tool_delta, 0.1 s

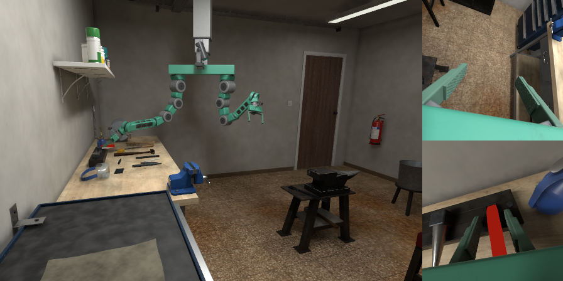R -869 449 1991, -74 63 -23, -29 0 96, 46. L 364 231 2005, -2 78 -62, -97 -17 -19, 104. Base. Camera 1372, 0 19 98, 100 -1 0

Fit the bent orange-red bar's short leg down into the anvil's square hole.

R498500502 L500500500 B500500500
